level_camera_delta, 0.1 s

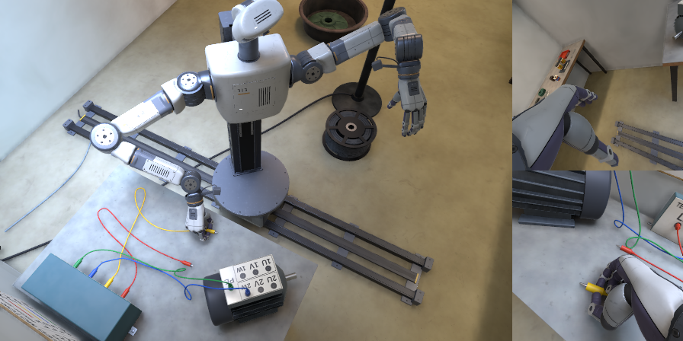R -184 1294 527, 34 93 -9, -25 0 -97, 2, tips 18 34 106, 19 58 107, 7 44 67, -10 40 60, -21 40 54. L 452 902 755, 0 100 0, -25 0 97, 96, tips 15 12 123, 21 -106 124, 4 -106 125, -13 -107 122, -28 -104 102. Base. Camera 1289, 0 85 53, 100 1 0

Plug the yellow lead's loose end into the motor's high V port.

R500497500500500500498t501514492i503486492m500500498r500501498l500501499 L500500499
